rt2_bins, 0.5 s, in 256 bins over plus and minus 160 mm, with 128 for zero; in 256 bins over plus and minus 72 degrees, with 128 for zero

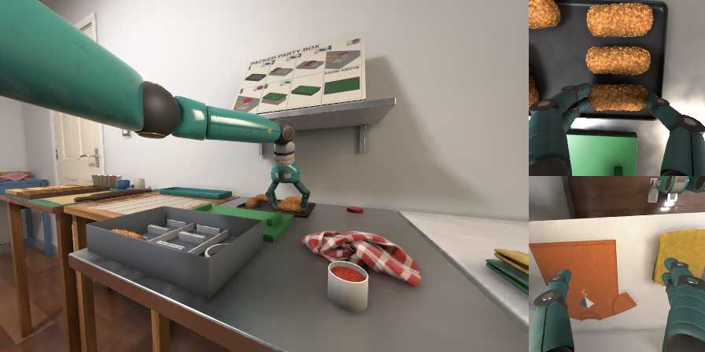R 379 -493 236, 0 0 -100, 0 100 0, 126, tips 0 -75 146, 12 74 147, -12 74 147. L 722 192 26, 34 1 -94, -2 -100 -1, 75, tips 0 49 146, 12 -43 147, -12 -44 147. Base. Head 24 4. Camera 177 37 161, 91 40 -7, 40 -92 0

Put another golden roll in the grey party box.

0 128 128 128 128 128 128 0 128 128 128 128 128 128 128 128 128 77 153 163 128 129 128 136 128 128 128 128 129 128 128 129 128 128 128 128 128 128
